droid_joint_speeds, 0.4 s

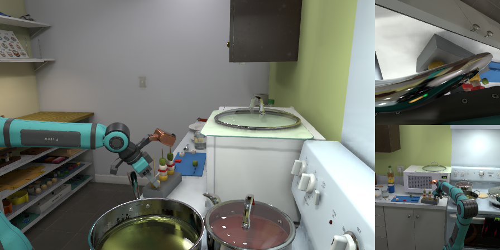R joints -14 -28 125 9 51 -16, 472 133 59, 49 25 -84, -45 89 0, 32. Base. Camera 642 -783 491, -5 97 -23, 100 5 -2

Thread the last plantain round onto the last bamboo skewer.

[0.00, 0.00, 0.00, 0.00, -0.01, 0.00, 0.57, 0.000, 0.000, 0.000]
